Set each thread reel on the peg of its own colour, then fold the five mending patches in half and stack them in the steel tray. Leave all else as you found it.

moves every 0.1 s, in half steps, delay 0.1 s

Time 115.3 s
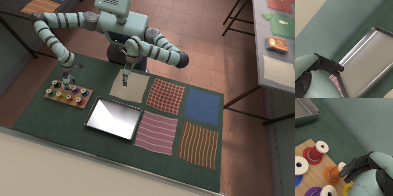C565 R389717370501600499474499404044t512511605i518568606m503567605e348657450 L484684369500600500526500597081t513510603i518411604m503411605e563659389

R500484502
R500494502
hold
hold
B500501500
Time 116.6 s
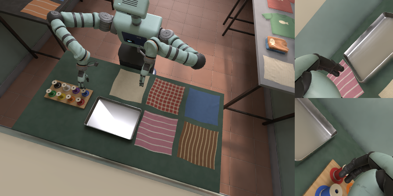C565 R416713371500600499473499404044t512511605i518568606m503567605e374656451 L512684369499600500526500596081t513510603i518411604m503411605e589659389

B496514500
hold
hold
hold
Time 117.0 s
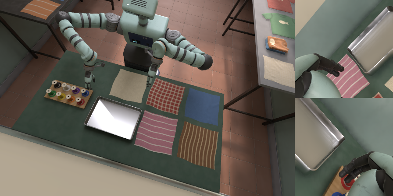C565 R424714371500600499473499404044t512511605i518568606m503567605e382656452 L519684369500600500526500596081t513510603i518411604m503411605e596659388

hold
hold
hold
hold
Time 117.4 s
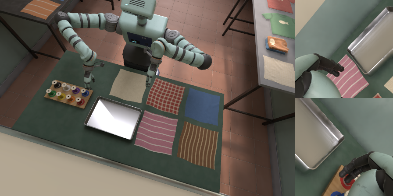C565 R423714371500600499473499404044t512511605i518568606m503567605e382656451 L519684369500600500526500596081t513510603i518411604m503411605e597659389

hold
hold
R512502510 L499512506t500499500i500501500m500502500
R525510518t500501500 L498528510t500494501i500504501
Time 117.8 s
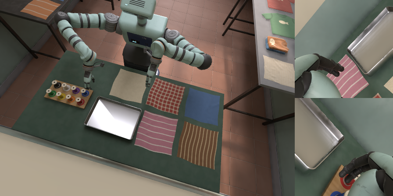C565 R423714371501600499473500404044t512511605i518568606m503567605e382656451 L518684369500600500526500596081t513510603i518411604m503411605e597659389

R534516523 L494542515t500499500i500501500m500502500
R541520528i499499500m500499500 L491554518t500495501i500505501m500505500
R552526535 L489566520t500495500i500506500m500505500
R561532541t500501500i500499500 L487580522t500493500i500506500m500507500
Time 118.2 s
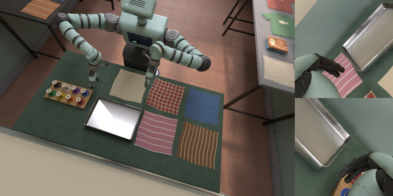C565 R430718376500600499473499404043t512511605i518567606m503567605e383657449 L517693372500600500526500596080t513507604i518414605m503414605e596663387

R568536548 L486590526t500495500i500505500m500505500e483558480
R572538550502498500500i500499500 L484594529t500494500i500506500m500507500e481566481
R570536546 L486592526t500494500i500506500e478568485
R565534545 L486584526t500494500i500505500m500507500
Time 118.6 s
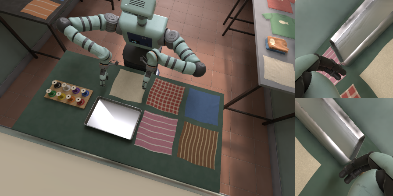C565 R445726385500600499473500404042t512512605i518567606m503567605e387659441 L513713377500600500526500596065t513499604i518423605m504421605e593674384

R555530540m500499500 L487572522t500494500i500506500
R545522532 L491558518t500495500i500505500m500505500
R534518525 L492544515t500495500i500505500m500505500
R525512520t500501500 L494532513t500495500i500504500m500505500
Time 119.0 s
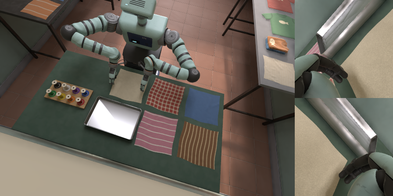C565 R457733394500600500474500404041t512512605i518566606m503566605e395662430 L511731381500600500526500596050t513492604i518430605m504428605e588687382

R514504512 L497516509t500497500i500502500m500501500
R505500505 Lt500487498i500509499m500504499
Lt500499500i500501500m500502500
Lt500492499i500505499m500504499
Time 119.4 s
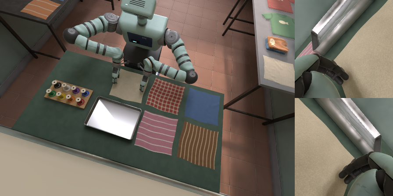C565 R461735396500600500473500404041t512513605i518566606m503566605e398663427 L510735383500600500526500596039t513485604i518435605m504432605e587690382

Lt500505501i500497501m500500501
hold
L500496502
L501494504i500499500
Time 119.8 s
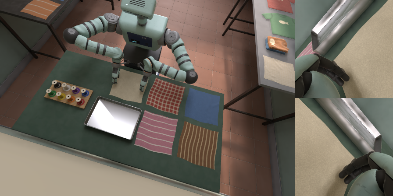C565 R461735396501600500474500404040t512513605i518566606m503566605e398663427 L510735383500600500526500596037t513485604i518436606m504434605e587690382

hold
L500496502
hold
hold
R500500502 L500502502
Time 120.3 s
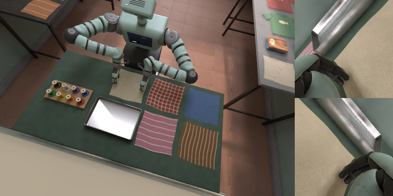C565 R461735396501600500474500404040t512513605i518566606m503566605e398663427 L510735383500600500526500596040t513487605i518435606m504434606e587690382

R500508502 L500508502
R500512502 L500512502
R500512502 L500512502
R500508502 L498508502
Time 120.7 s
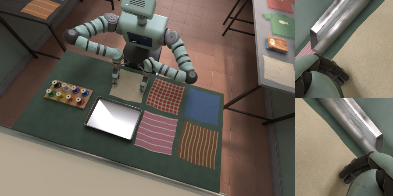C565 R461738396500600500474500404040t512513605i518566606m503566605e398664426 L510737383500600500526500596040t513487605i518435606m504434606e587692382

L499504504
R500498502 L501502504
R500500502 L500502502
R500502502 L500502502
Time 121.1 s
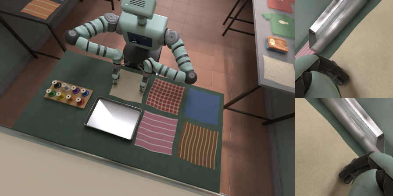C565 R461739396501600500474500404040t512513605i518566606m503566605e399665426 L510739383500600500526500596040t513487605i518435606m504434606e587693382

Lm500501500
L500502502
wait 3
R500502502
hold
Rt501500500 L500500502i500499500m499502500
hold
hold
Ri501499500
L500502502
Rt501504500i500497500m500499500 Lt500496500i500502500m500502500
R500504502t501512498i500492499m500496499 Lt501488498i500507499m500504499
Rt501519496i500488498m500494499 Lt501481496i500513498m501507499
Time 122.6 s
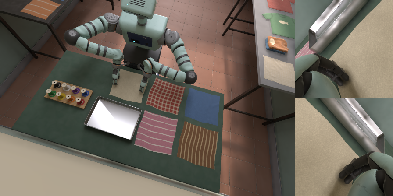C565 R461739396501600500474500404040t513513605i518566605m503566605e398665426 L510739383500600500526500596040t513487605i517435605m503434605e587694382

R500502502t502522495i500486497m500493499 L500500502t502480495i500513497m501508498
Rt501516496i499485497m500493499 L501500504t501485496i500513497m500507498
Rt500507499i499489498 Lt499512503i500495501m500498501
Rt500501501m500496500 L501498504t498514504i500493502m500499502
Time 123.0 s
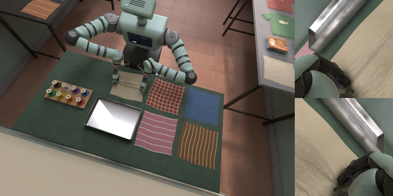C565 R461739396501600500473500404009t514534600i517553603m503558604e399665426 L510739383500600500526500596009t514466600i518448603m504442603e587694382

R501500504t499496502i500500501 L501500504i500491502m500498502
R500502502t499495502 Lt500506502i500493502m500499502
Rt499495502i501502502m500498501 Lt500506501
Rt500495502i501502501
Ri501503501 Lt500506501i501495501m500498501
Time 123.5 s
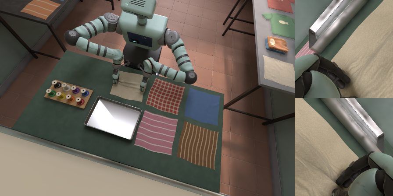C565 R461739396500600499474500404011t513530603i517551604m503557604e399665426 L510739383500600500526500596025t513479604i517441605m504441605e587694382

Rt500497501i500503501 Lt500501500i500499500m500501500
Rt500495501i500504501m500500501 L500502500t500495500i500503500m500502500
R500502502t500493501i500505501m500501501 Lt501489498i500507499m500504499
Rt500492501i500506501 Lt501483495i500511497m500506498
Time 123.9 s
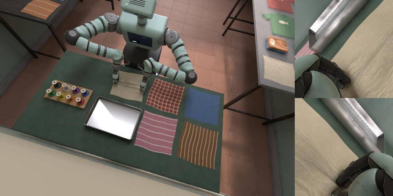C565 R461739396500600499474500404013t513528603i518552604m503556605e399665426 L510739383500600500526500596026t513480605i518442605m504441605e587694382

Rt500492501i500506501m500502501 Lt501485496i500510497
R500500502t500492501i500506501 Lt499507502i500498501m500498501
Rt500497501i500503501m500500501 Lt499509503i500497501m500498501
Rt500503500i500499500 L500500502t499509503i500495502m500498502
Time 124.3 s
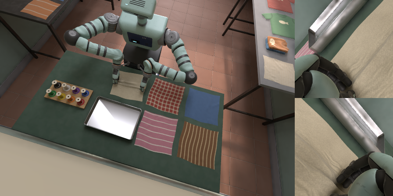C565 R461739396500600500474500404021t513522604i518556605m503557605e399665426 L510739383500600500526500596012t513471603i518448604m504445604e588694382

Rt501511498i500494499m500497499 Lt500505501i500495501
R500502502t501517495i500490497m500495498 L500502502t500506501i500494501
Rt501518494i500489497m500494498 Lt500500501i500499500m500499500
Rm501494498 Lt500493499i500504500m500502500
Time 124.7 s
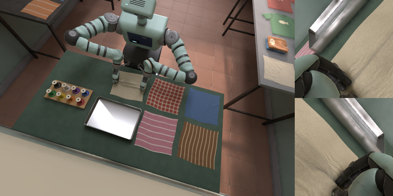C565 R461739396500600500474500404004t514534601i518548603m503555604e399665426 L510739383500600500526500596016t513474604i518446605m504446605e588694382

R500500502i499494498 Lt501486496i500509498m500504499
R500502502t501504499i499495499m500497500 Lt502483494i500511497m500506498
Rt500501500i500497499m500498500 Lt501491497i499509497m500504499
Rt500498501i500499500m500499501 Lt499513503i500496501m500497501
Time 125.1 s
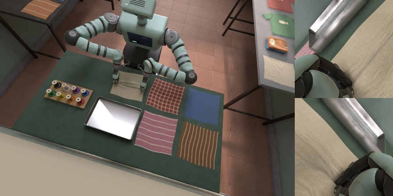C565 R461739396501600500474500404001t513537601i517548604m504552604e399666426 L510739383500600500526500596000t514462601i518450604m504449604e588694382

Rt500501500i500497499m500498500 Lt499509503i500498501m500498501
Lt500502501i500502500m500500501
Lt501491498i500506499m500502500
Lt501487495i499508497m500504498
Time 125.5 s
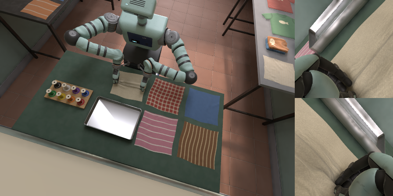C565 R461739396500600500474500404001t513536601i517548604m504551604e399666426 L510739383500600500526500596007t513468603i518449605m504448605e588694382

Rt501506498i500494498m500497499 Lt501486495i499511496m500505498
Rt501509497i500492497m500495499 Lt501489495
Rt501510496i500491497 L501502504m500504499
Li500511496
Rt501511495i499490496m500494498
L501504504m500504498
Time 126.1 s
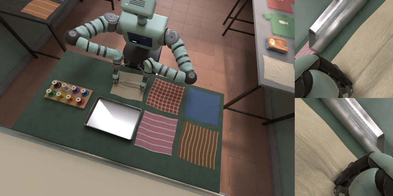C565 R461739396500600500474500404000t513537601i518547604m504550604e399665426 L510739383500600499526501596000t515460601i517451604m503451604e587694382

hold
L501502504
Ri499490496
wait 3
R499496504 L501496504
R499488504500500502500m500494498 L501488504
R498478502 L501478504t500491496
R498472502 L500472502m501504499
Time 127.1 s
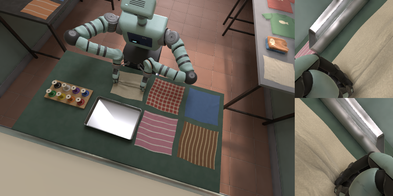C565 R461738396500600500474500403000t513539600i518545604m504548604e399665426 L510738383500600500526500596000t514460601i518452604m503451604e587693382

R500470502i499493497 L498468502
R500466500t502507498 L498464502m500504499
R498458500502500500500i499492497 L498458500i499508497
R498454500m500498499 L498454500t501491496
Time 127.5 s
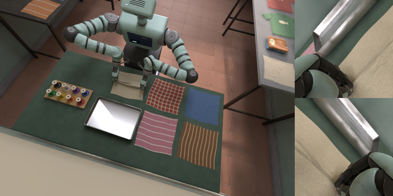C565 R461732396500600500474500403000t511541600i517545604m504546603e398660428 L510732383500600500526500596000t514459600i518454603m504453604e587687381

R500448500t503508496i500490496m500497499 L500448500
R500444498 L500444498
R497442496 L497442496i500510496m501504499
R497442494 L497442496
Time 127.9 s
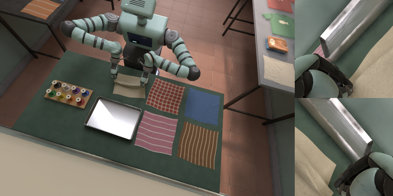C565 R460721396500600501474501403000t511542600i518544604m503545603e397654432 L510721382500600500526500596000t514459601i517453604m503453604e587678381

R499456496t501494504i500499501m500499502 L497454496
R500478500 Lt501490496m500504498
Ri500498501m500497502 L500494500
Rt501499501i499498500m500499500
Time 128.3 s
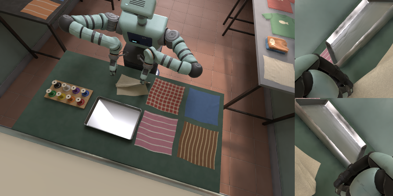C565 R460712395500600501474501404000t512538603i518545605m503545605e396649435 L509712381500600500526500596000t514459601i518454604m504453604e587671381

Rt501501500i499497499m500499499
Rt501503500i499496499m500499499 Lt501490495i499511496
hold
hold
